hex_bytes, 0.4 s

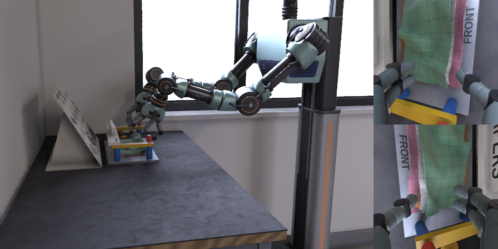R -207 335 1658, -28 90 -34, -90 -37 -22, 51, tips 0 -35 146, 12 34 146, -12 33 147. L -170 346 1491, -40 90 17, 90 37 22, 59, tips 0 39 146, 12 -38 146, -12 -37 147. Base. Camera 426, 0 19 98, 100 -1 0

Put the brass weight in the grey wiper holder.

83187D5EC8457F974D97D80080080080080080080080080085979E67E800800800870800800800800800800800800800800800800
